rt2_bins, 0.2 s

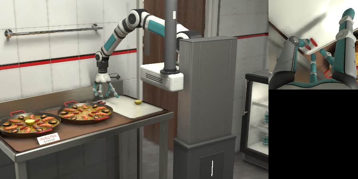R 699 181 67, 0 0 -100, -20 98 0, 43, tips 0 -29 147, 104 -34 137, 17 24 147, -17 24 147, -108 -35 134. Base. Camera -1373 1090 705, 85 -46 -26, -48 -88 0

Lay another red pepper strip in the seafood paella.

0 129 127 127 129 129 126 185 128 128 128 128 128 128 128 128 128 128 128 128 128 128 128 128 128 128
